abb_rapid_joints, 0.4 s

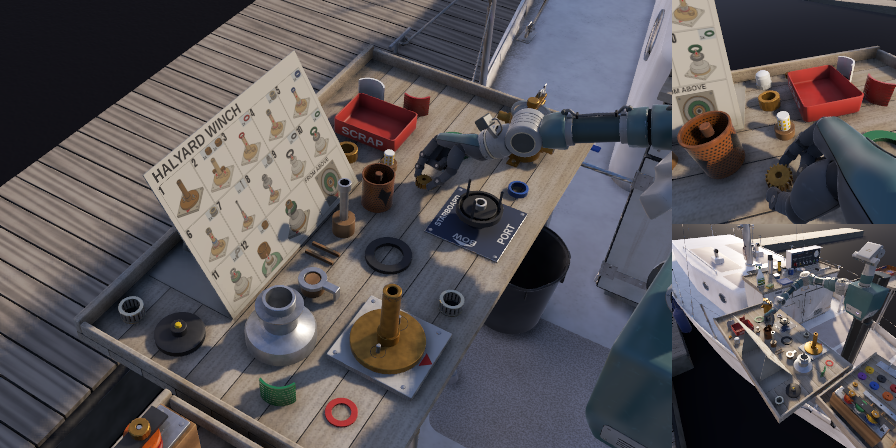R joints 76 75 -95 92 89 -17 51, 610 -332 33, 26 61 -75, 92 -38 1, 15, tips 15 26 124, 15 67 125, 6 44 68, -10 40 61, -21 39 54. Torso joints 662. Base. Camera 44 729 1094, 42 -57 -71, -80 -61 1
MoveAbsJ [76.0,75.4,-95.5,91.8,89.0,-17.3,51.5], vmax, fine, tool0;
g_MoveTo 14.7;
Set_thumb [14.7,25.9,124.0];
Set_index [14.7,67.5,125.0];
Set_middle [6.3,43.6,68.1];
Set_ring [-9.8,39.7,60.7];
Set_little [-20.7,39.3,54.5];
Set_torso [662.2];
Set_base [0.0,0.0,0.0];

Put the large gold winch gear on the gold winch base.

MoveAbsJ [78.2,76.7,-92.6,102.0,86.8,-23.0,52.4], vmax, fine, tool0;
g_MoveTo 0.4;
Set_thumb [16.1,40.7,120.1];
Set_index [16.6,53.8,121.2];
Set_middle [6.3,43.6,64.1];
Set_ring [-9.7,40.7,56.8];
Set_little [-21.0,40.3,51.9];
